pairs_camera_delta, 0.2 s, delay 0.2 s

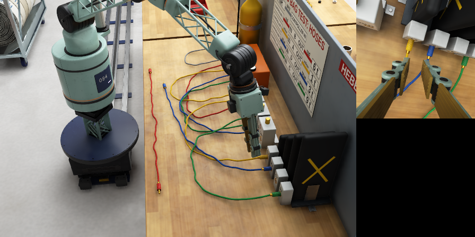R 270 106 1387, 22 86 46, 20 42 -89, 28. Base. Camera 1895, -4 -76 -65

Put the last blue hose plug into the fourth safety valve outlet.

position x=-54 y=-51 z=+63 rotation rx=+1.6 ry=-10.9 rz=-6.1 | base forward=+0 left=+0 turn_left=+0.0
